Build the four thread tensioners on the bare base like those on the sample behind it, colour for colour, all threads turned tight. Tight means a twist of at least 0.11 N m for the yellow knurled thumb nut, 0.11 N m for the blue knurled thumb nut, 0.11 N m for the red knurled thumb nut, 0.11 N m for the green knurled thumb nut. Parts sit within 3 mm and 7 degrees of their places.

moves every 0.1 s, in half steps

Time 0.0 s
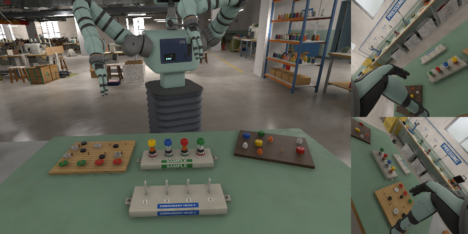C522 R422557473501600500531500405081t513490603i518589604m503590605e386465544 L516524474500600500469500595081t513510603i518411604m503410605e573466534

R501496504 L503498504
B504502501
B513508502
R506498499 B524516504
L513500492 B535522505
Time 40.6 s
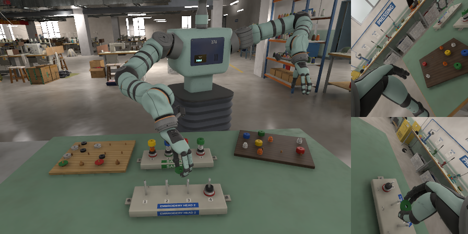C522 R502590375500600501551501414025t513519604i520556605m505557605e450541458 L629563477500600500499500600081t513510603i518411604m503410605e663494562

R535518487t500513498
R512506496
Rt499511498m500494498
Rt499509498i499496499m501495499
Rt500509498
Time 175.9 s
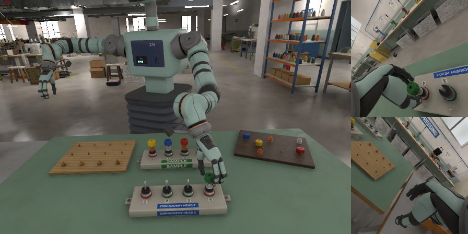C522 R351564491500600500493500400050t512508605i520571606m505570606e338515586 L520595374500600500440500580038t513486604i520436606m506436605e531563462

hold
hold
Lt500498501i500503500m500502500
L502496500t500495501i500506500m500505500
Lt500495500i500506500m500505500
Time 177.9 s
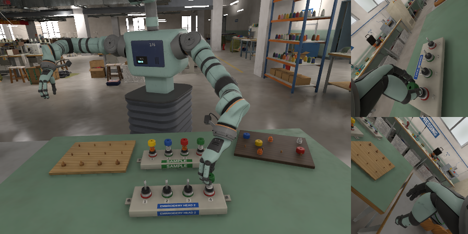C522 R351564491500600500493500400050t512508605i520571606m505570606e338516586 L520595373500600500566500575016t522475604i520446605m503446604e547554461

L500494502498548500500
Lt488472487
hold
Lt486472486
Lt491477491i498513496m501509496
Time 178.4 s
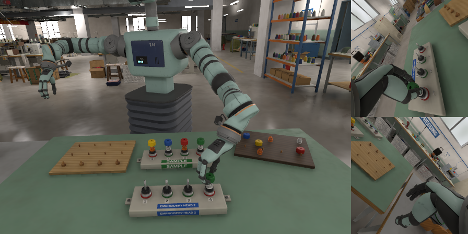C522 R351564491500600500493500400050t512508605i520571606m505570606e338515586 L520595373500600500580500560016t522475603i520446605m503447604e544550458

L503492504500504500500t495493498i500505499m501503499
Lt500501500i500499500m500499500
L501492504t500502500
L501488504t499502500i500499500m500498500
L501482504t498502500i500498500m500498500
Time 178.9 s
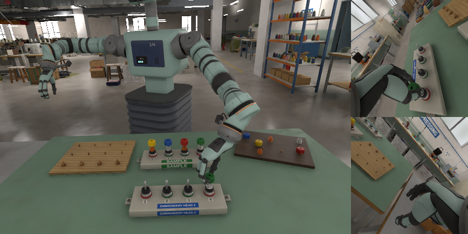C522 R351564491500600500493500400050t512508605i520571606m505570606e338515586 L520594373500600500581500559022t524478604i520443606m503444605e544550458

L505472507500498500500t497505500i500495499m500495499
L521462521502490500500t493512501i500490500m501487500
L539458539502482500500t492510501m502488500
L558472559500478500500i500495500m502494501
L570488573500476502500t496502500m501499500
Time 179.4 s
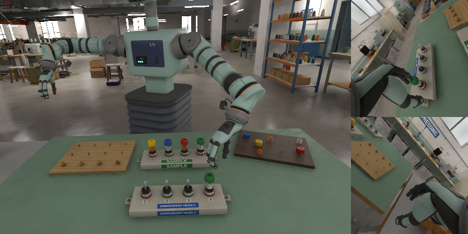C522 R351564491500600500493500400050t512508605i520571606m505570606e338515586 L530586383501600500572500570043t515488605i520433606m505432605e557553466

L577496577500476502500e579522580
L576498575500476500500t498500500e569516582
L574498575502476500500
L574500575502476502500
L576504575500476502500
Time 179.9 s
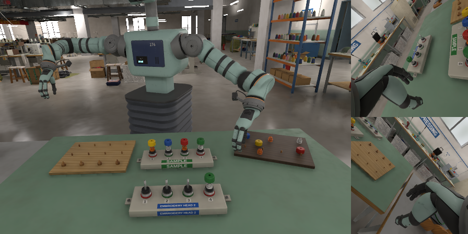C522 R351564491500600500493500400050t512508605i520571606m505570606e338516586 L550586403500600499554501584043t513489605i520433605m505433605e578556490

L576510575500476500500e540506588
L574520573502474500500e528512587
L572532571502474500500e517516584
L567546568502476500500e507522582
L560552561502476500500
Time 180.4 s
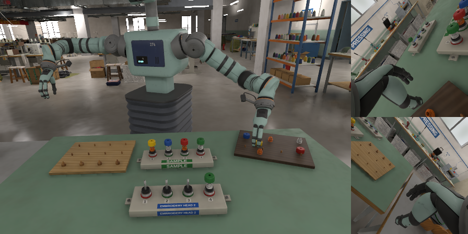C522 R351564491500600500493500400050t512508605i520571606m505570606e338516586 L569595422499600500532500595043t513489605i520433605m505433605e584560514

L546546546500480498500
L532534532500486498500
L516518518
hold
hold
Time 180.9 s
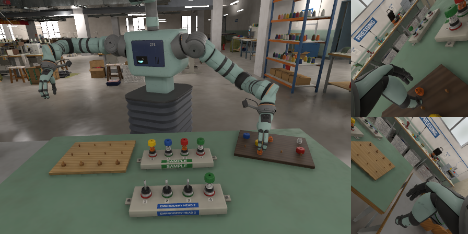C522 R351564491500600500493500400050t512508605i520571606m505570606e338516586 L575602428500600500524500597043t513489605i520433605m505433605e583563523

L500498500
L500500500t500497500i500503500m500502500
L500510500t500495500i500505500m500505500
L500520502i500505500
L500524502t500495500i500505500m500505500
